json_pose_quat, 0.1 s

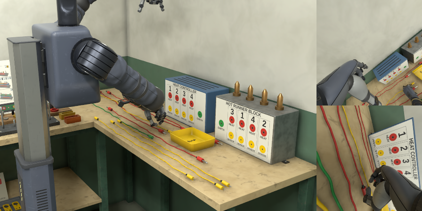R 499 142 877, 21 -47 -86, 91 40 0, 7, tips 18 31 106, 18 63 108, 6 43 74, -10 40 66, -21 39 60. L 515 239 1406, 0 0 -100, -100 0 0, 72, tips 15 12 123, 15 -106 124, 6 -44 74, -10 -40 66, -21 -39 60. Base. Camera -403 -1475 1542, 46 84 -29, 87 -49 0
{"right": {"position": [0.499, 0.142, 0.877], "rotation": [0.225, 0.526, 0.807, -0.147], "gripper": 0.007, "thumb": [0.018, 0.031, 0.106], "index": [0.018, 0.063, 0.108], "middle": [0.006, 0.043, 0.074], "ring": [-0.010, 0.040, 0.066], "little": [-0.021, 0.039, 0.060]}, "left": {"position": [0.515, 0.239, 1.406], "rotation": [0.001, 0.707, -0.707, 0.000], "gripper": 0.072, "thumb": [0.015, 0.012, 0.123], "index": [0.015, -0.106, 0.124], "middle": [0.006, -0.044, 0.074], "ring": [-0.010, -0.040, 0.066], "little": [-0.021, -0.039, 0.060]}, "base": [0.000, 0.000, 0.000]}

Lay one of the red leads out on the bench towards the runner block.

{"right": {"position": [0.500, 0.144, 0.860], "rotation": [0.225, 0.526, 0.807, -0.146]}, "left": {"index": [0.016, -0.106, 0.124]}}
